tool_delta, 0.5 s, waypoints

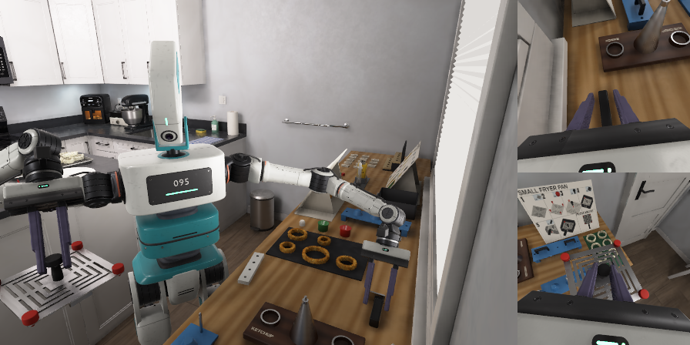R -385 349 505, 32 75 -58, -87 0 -49, 28. L 334 643 736, -27 82 -50, -88 0 48, 46. Base. Camera 1566, 0 32 95, 100 0 0

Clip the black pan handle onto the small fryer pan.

R500500499500500500472 L489498543501500498500 B500500500
